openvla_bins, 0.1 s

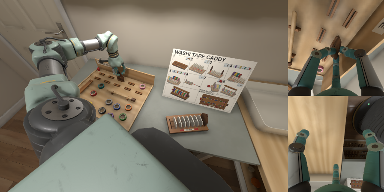R 537 413 237, 0 62 78, -75 -52 41, 142, tips 0 -82 147, 71 41 147, -71 41 147. L -175 -159 781, 3 57 82, -59 -66 47, 10, tips 0 16 146, 6 -4 144, -14 -8 146. Base. Head 42 52. Camera 594, 0 -62 -79

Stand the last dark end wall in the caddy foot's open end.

128 128 128 128 128 128 255 128 128 128 128 128 128 128 128 128 129 128 128 128 128 128 0 128 128 128 128 128 128 128 128 128 128 128 128 128 128
